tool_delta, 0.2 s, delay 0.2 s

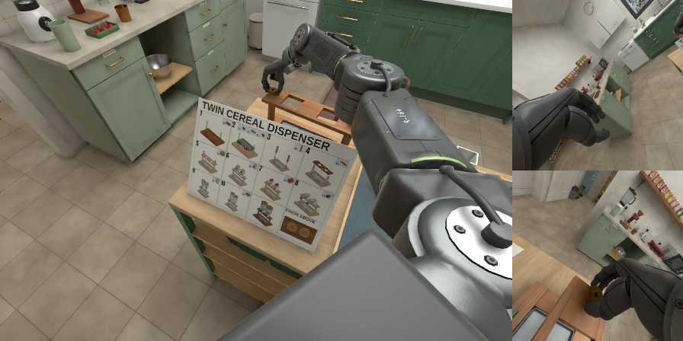R 56 453 693, 0 100 0, -80 0 60, 25, tips 12 19 104, 20 57 105, 5 58 105, -8 34 56, -18 33 50. L -556 182 184, -10 93 36, 1 36 -93, 16, tips 13 -25 105, 20 -53 105, 5 -54 106, -8 -34 55, -18 -33 50. Base. Head -33 52. Camera 636, 0 79 61, 100 0 0

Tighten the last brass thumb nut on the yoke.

R500500500500500500480t506544476i497478491m499480490r500500497l501501498 L500500500500500500501t500500500i500500500m500500500r500500500l500500500 B500500500
